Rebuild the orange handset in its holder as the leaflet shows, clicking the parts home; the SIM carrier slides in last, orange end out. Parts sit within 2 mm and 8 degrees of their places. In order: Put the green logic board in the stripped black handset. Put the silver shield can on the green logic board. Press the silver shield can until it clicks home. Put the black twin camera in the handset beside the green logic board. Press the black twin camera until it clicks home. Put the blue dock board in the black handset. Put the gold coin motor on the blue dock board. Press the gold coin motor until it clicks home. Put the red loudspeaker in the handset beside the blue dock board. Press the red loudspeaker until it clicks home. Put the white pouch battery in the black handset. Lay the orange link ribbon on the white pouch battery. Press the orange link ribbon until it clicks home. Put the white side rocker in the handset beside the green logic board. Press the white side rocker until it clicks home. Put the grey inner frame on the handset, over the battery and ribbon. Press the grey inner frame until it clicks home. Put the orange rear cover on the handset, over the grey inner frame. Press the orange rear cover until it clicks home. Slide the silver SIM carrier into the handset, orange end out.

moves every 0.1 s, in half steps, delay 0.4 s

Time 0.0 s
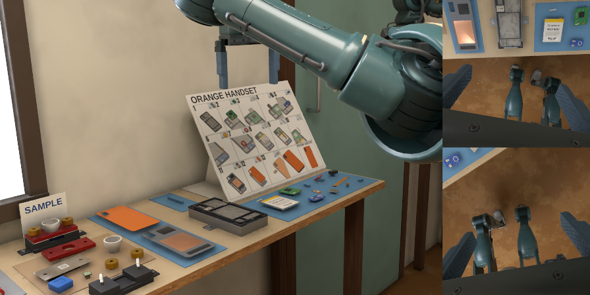C513 R605538524500600500589500546110e680495529 L514526498500600500588500547110e497483426

hold
B504501504
B515505514
B529510527
B541515538
B550518546
B555520550
B554520550
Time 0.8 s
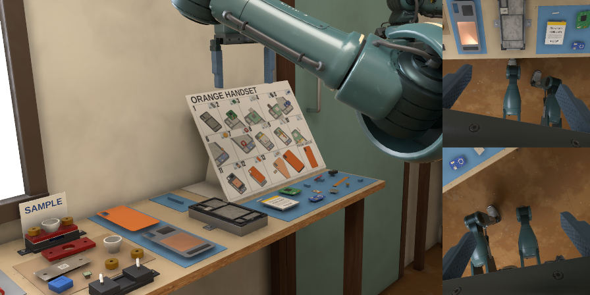C513 R600538526499600500587501549110e676495532 L509525498500600500587500549110e495483426

B548518545
B540515538
B529510527
B515505514
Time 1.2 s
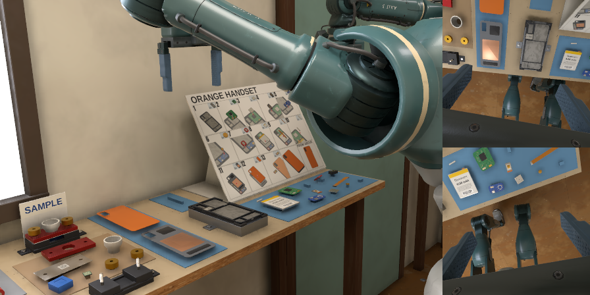C513 R566538538499600500579500561110e644495553 L481526497500600500579500561110e478483424

hold
hold
hold
hold
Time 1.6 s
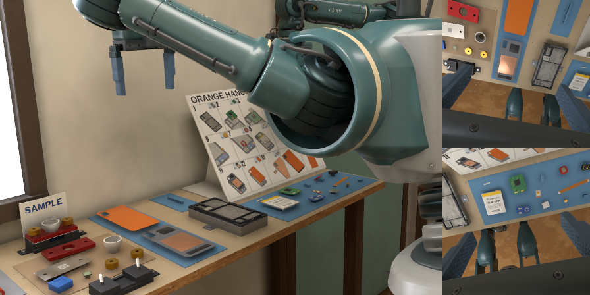C513 R541538543500600500573500569110e613495568 L460526494501600500572499569110e464483420

hold
hold
R500504500500500500460 L500502497
R501524502500498500460 L502518483
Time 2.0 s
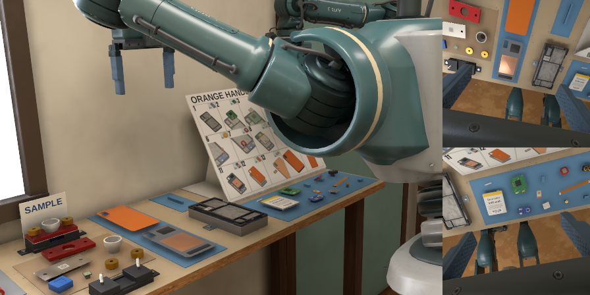C513 R542538543500600500573500569110e612495569 L461526494501600500572500569110e464483420

R501550502500498500460 L504536462
R503578500500496500460 L506554442
R502598503500494500461 L508570428
R504608505498494501500e504544509 L508578421
R502608503498496501500 L507576420
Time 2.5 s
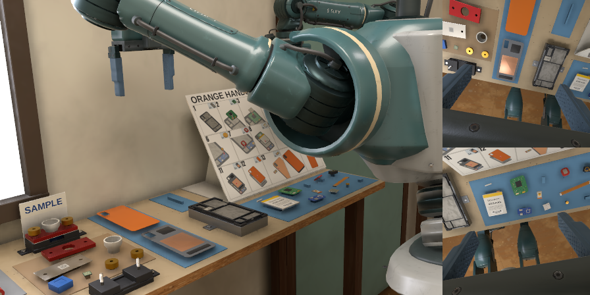C513 R542540543499600500572500569099e612496569 L461527492500600500572500569110e463484418

R504610502500494500500 L508576418e504548416
R504610505500494500500 L510578420500500500500
R505606506500494500500 L511576422
R505596506500496500500 L508570428
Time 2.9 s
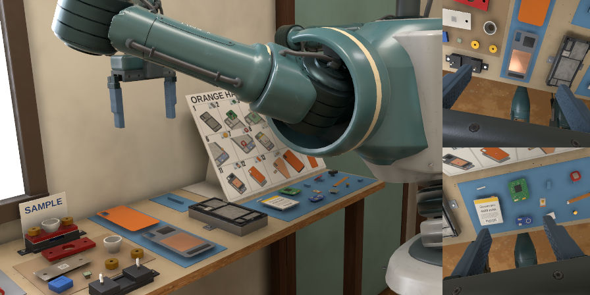C513 R542560544499600500570501572063e613505571 L463541478500600500572500569110e460492403

R504576505500496500500 L505554444
R502550503 L504536462
R502524503 L503518480
hold
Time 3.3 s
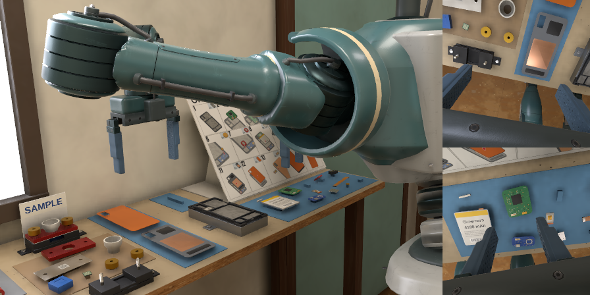C513 R543584545500600500567501575051e612516573 L465558460500600500572500569110e462504385

R500500500 L500500500
hold
hold
R500500500
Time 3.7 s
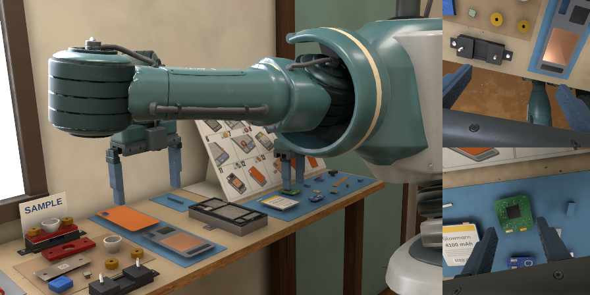C513 R544596546500600499565501576051e611522573 L466567451500600500572500569110e466512376

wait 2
R500506500
R500514500e492498499
R500516500e494502499
R498514501e497506500
R500512500
R500506500
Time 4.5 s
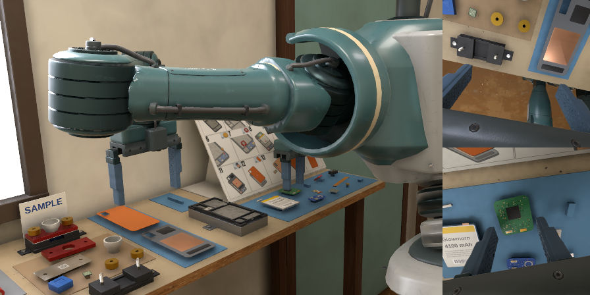C513 R544596546500600500565501576051e611522573 L466567451500600500572500569110e465512376

hold
hold
R500502500500500500497
R500502500500500500496
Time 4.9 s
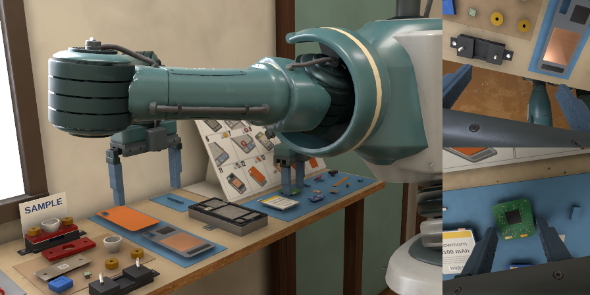C513 R543600546500600500565501576051e610523573 L466567451500600500572500569110e465512376

R500500500
R500500500500500500497
hold
R500500500500500500497
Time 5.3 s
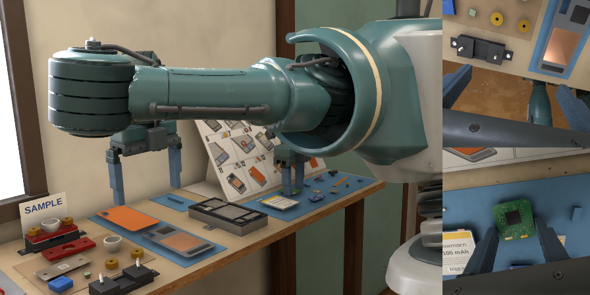C513 R544600546500600500565500576047e610523573 L466567451500600500572500569110e465512376

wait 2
R493480498500502500496
R483462491500502500508
R461456475500502500500
R438460462497504500500
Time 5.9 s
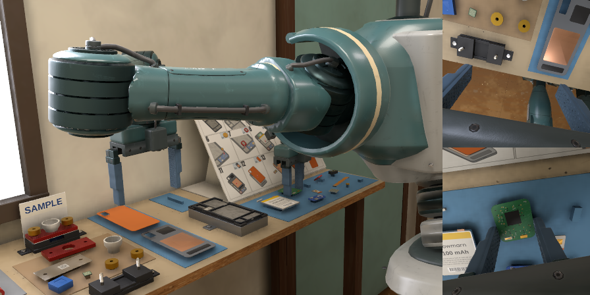C513 R544600546500600500565500576045e610523573 L466567451500600500572500569110e465512376

R422472454497504500500
R416486448496504501500
R414496447496506501500
R412498447496506501500e408502465
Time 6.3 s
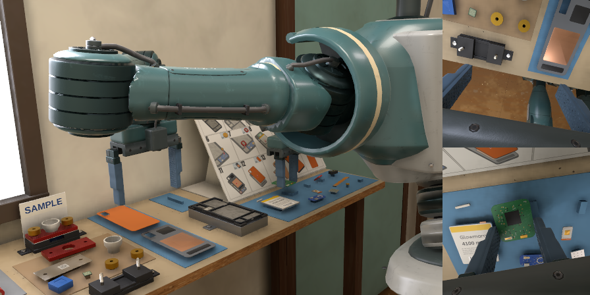C513 R537593542500600499567501574045e606520572 L466567451500600500572500569110e465512376

R412500447496504501500
R414502447496504501500
R420506450496506501500
R426508456
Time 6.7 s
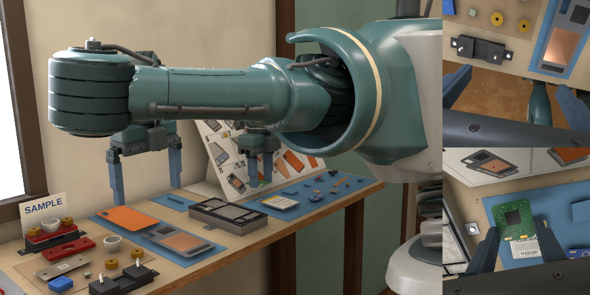C513 R519590531500600496570503572045e587521568 L466567451500600500572500569110e465512376

R447512467498502501500
R468514481498502501500
R485510494
hold
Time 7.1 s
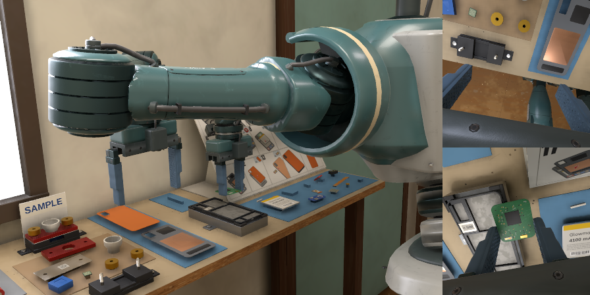C513 R501590520500600493572505569045e569522558 L466567451500600500572500569110e465512376

hold
hold
hold
hold
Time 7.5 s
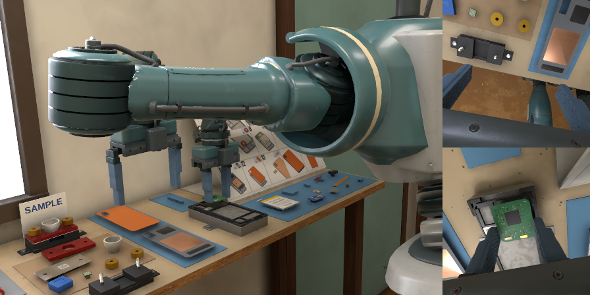C513 R494593516500600492573506568045e562525552 L466567451500600500572500569110e465512376

hold
R500502500
R502506499501500502500
R502508499
R500506500
R500506500
R500506500
R500504503
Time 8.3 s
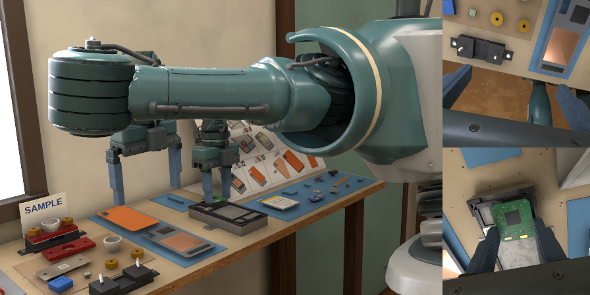C513 R495593516499600493573506568045e562525552 L466567451500600500572500569110e465512376

hold
R500502503
hold
hold
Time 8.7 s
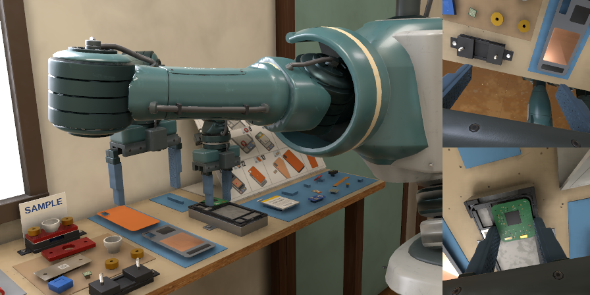C513 R495595516499600493573506568045e562526552 L466567451500600500572500569110e465512376

hold
hold
hold
hold
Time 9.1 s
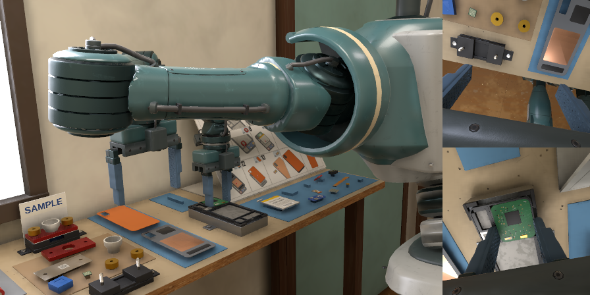C513 R495595516499600493573506568045e562526552 L466567451500600500572500569110e465512376

hold
hold
R500500500500500500510
R500500500500500500505
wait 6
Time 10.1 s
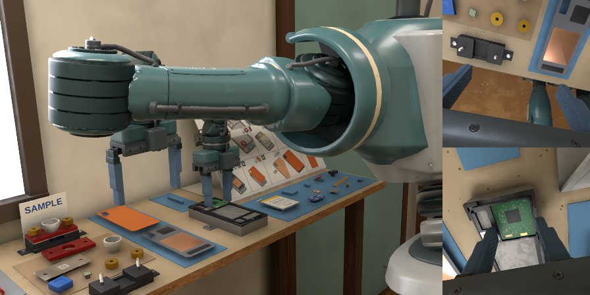C513 R495595516499600493573506568050e562526552 L466567451500600500572500569110e465512376

R516486505500498500500
R538472514500496500500
R565474526501496502500
R589482535503494500477
R603492540503492498500
R609498541503490498500
R609500541503492500500
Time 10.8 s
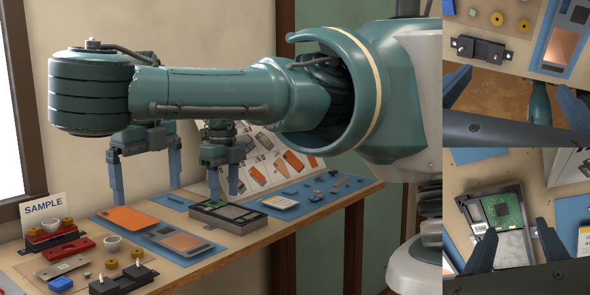C513 R500591518499600493572506570050e565524555 L466567451500600500572500569110e465512376

R606500540503492500500e603484533
R607502542503492498500
R607502542503492498500
R609502541503492498500
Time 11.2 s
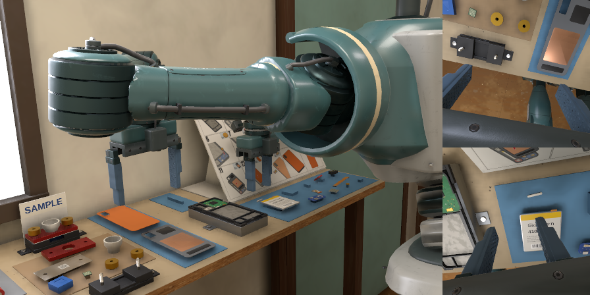C513 R523590527499600495567504574050e584521566 L466567451500600500572500569110e465512376

R605504539503492498500
R599518538503492498500
R588532533503492500500
R564536524502494499500
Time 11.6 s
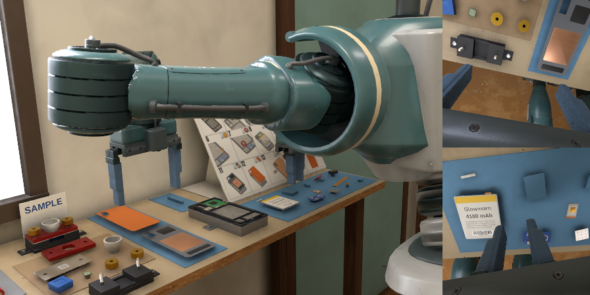C513 R546590536499600497563503578027e608519572 L466567451501600500572500569110e465511376

R537530512502496499500
R515518506
hold
hold
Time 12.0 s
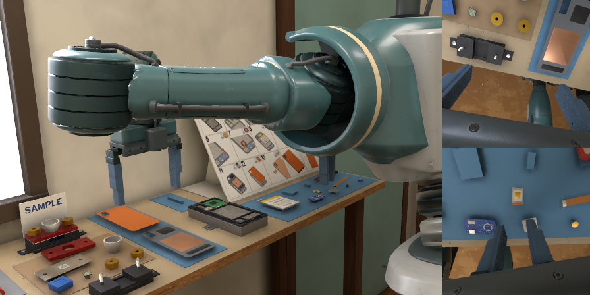C513 R567595544499600499558501581027e633520571 L466567451500600500572500569110e465511376

hold
hold
hold
hold
R501504502
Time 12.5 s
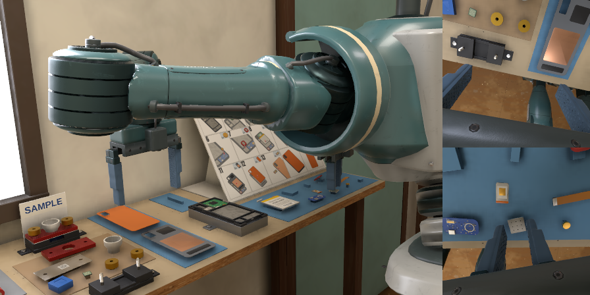C513 R570598545500600500557500582027e638522569 L466567451500600500572500569110e465511376

R501508502
R501512502
R500512500
R500508500
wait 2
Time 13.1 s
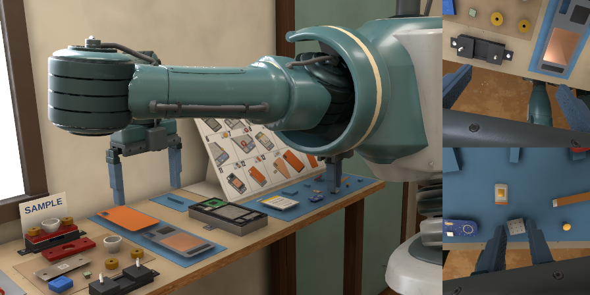C513 R570599545500600500557500582027e638522569 L466567451500600500572500569110e465511376

R500500500500500500497
R500500500500500500496
hold
R500500500500500500497
hold
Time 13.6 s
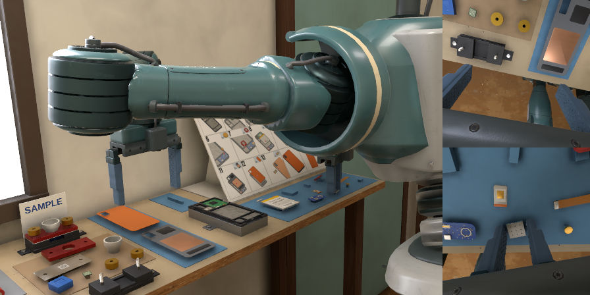C513 R570600545500600500557500582027e638523569 L466567451500600500572500569110e465511376

R500500500500500500497
hold
hold
R500500500500500500496
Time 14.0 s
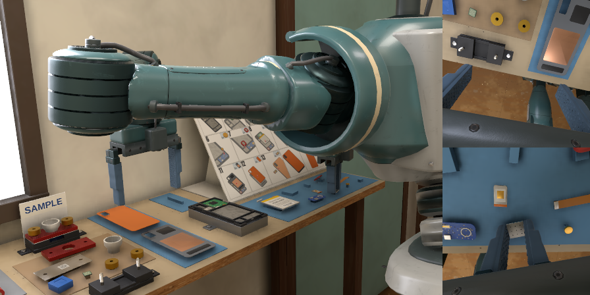C513 R570600545500600500557500582021e638523569 L466567451500600500572500569110e465511376

R500500500500500500508
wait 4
R492482496
R478462491500502500500
R452456483502504499500e444478515 Le500502500
R427462477502506499500e411478518
R411474472500508500500e395486514
R403486468498508501500e389496506
R402496467498508501500e388502497
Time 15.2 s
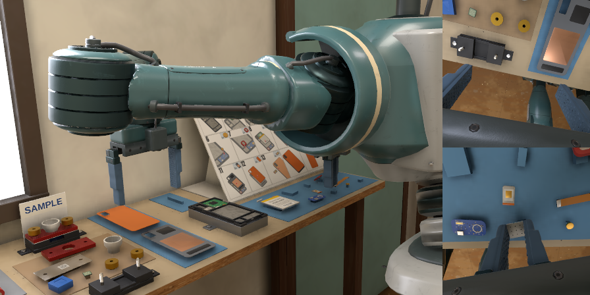C513 R566595544500600500558500581021e636521570 L466567451500600500572500569110e465511376

R400500468500508500500e393504491
R401500469501506502500e395504481
R403500468501506502500e405506477
R400500468500508503500e405508467
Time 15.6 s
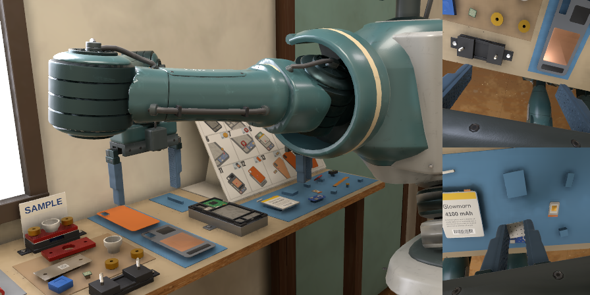C513 R547590538500600500563500578021e614518573 L466567451500600500572500569110e465512376

R400500468500508503500e409506463
R400500468501508502500
R403502468501506502500
R407508470500506503500
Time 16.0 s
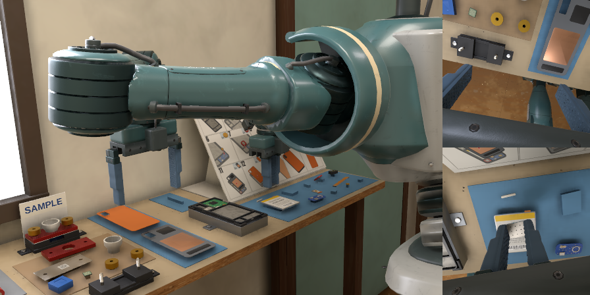C513 R525590530500600501567499574021e590519569 L466567451500600500572500569110e465511376

R418514474500506503500
R441516482501504502500
R464518489500502500500
R485512496
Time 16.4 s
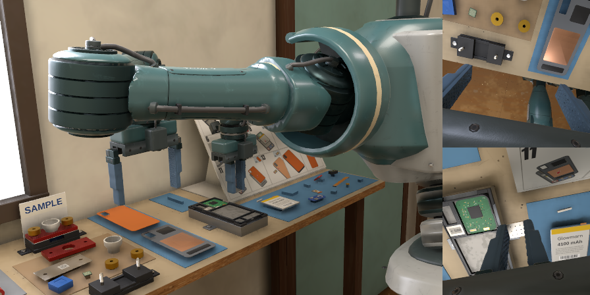C513 R503590523500600501571500571021e570521559 L466567451500600500572500569110e465512376

hold
hold
hold
hold
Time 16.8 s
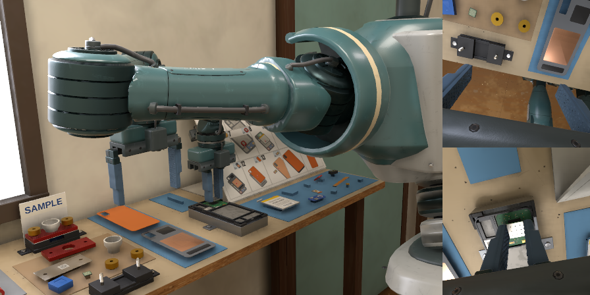C513 R492594519500600500573500568021e560524550 L466567451500600500572500569110e465512376

hold
hold
R501502502
R500504503499502498500
R500506500
R499506498
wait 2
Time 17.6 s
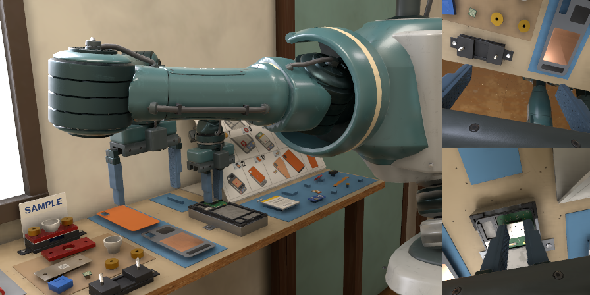C513 R492594519499600501573500569021e559525550 L466567451500600500572500569110e465512376

hold
hold
hold
hold
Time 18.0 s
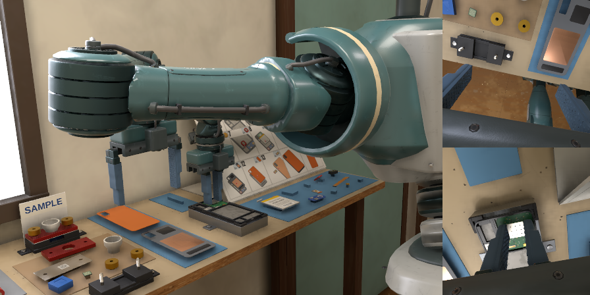C513 R492595520500600500573500568021e559525549 L466567451500600500572500569110e465512376

hold
R500500500500500500510
R500500500500500500504
R500498500
R500494500
R500492500
R500494500501498502500
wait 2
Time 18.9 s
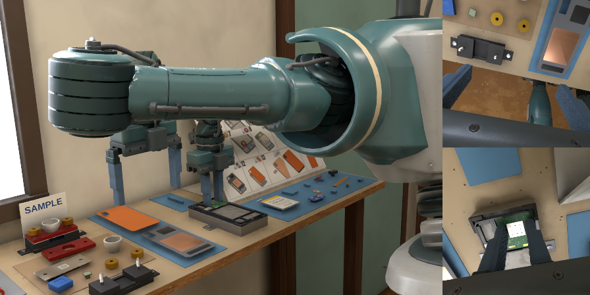C513 R492595520500600500573500568025e559525549 L466567451500600500572500569110e465512376

hold
R500500500500500500475
hold
hold
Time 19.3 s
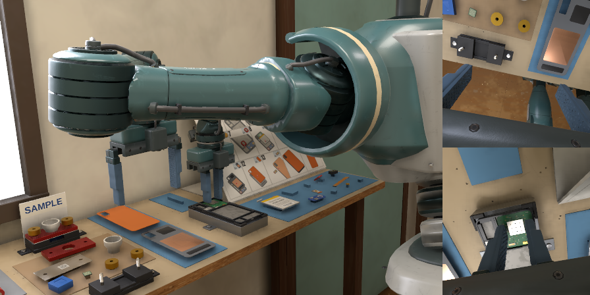C513 R492594520499600500573500569025e559525549 L466567451500600500572500569110e465512376

hold
hold
hold
R500504500
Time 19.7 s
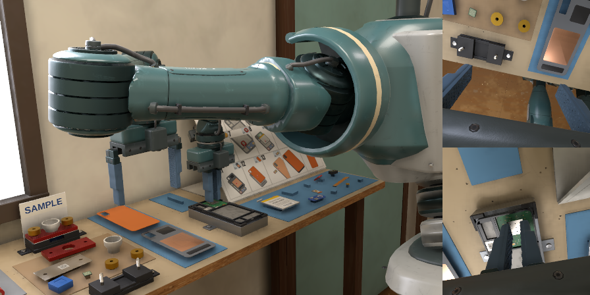C513 R492594520499600501573500569008e559525550 L466567451500600500572500569110e465512376

R500508500
R502512499
R502514499
R500518500
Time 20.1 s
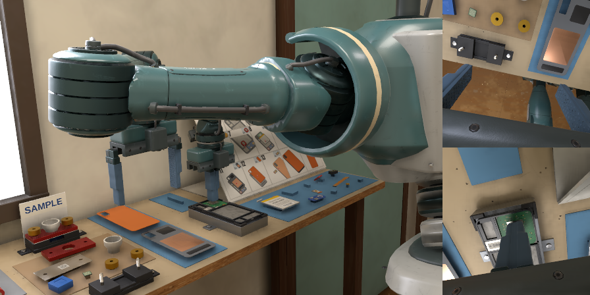C513 R492594520499600501573500569000e559525550 L466567451500600500572500569110e465512376

R500524500
R502530499
R502534499499500498500
R502534499
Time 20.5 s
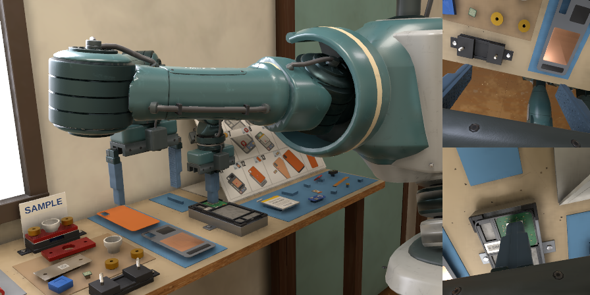C513 R492595520499600501573500569000e559525549 L466567451500600500572500569110e465512376

hold
hold
R507514502
R516494511499504498500
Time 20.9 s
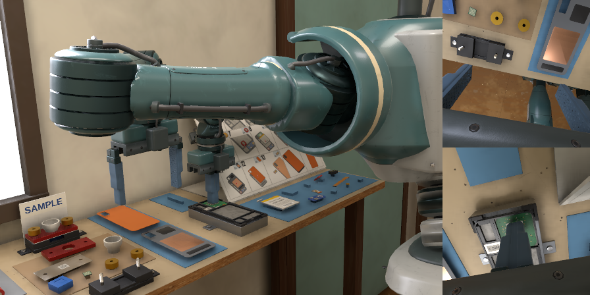C513 R492595520499600501573500568000e559526549 L466567451500600500572500569110e465512376

R540478530499524498500
R565468549500542500519
R580478560500550500500
R586492563500552500500
R587498562500552500500
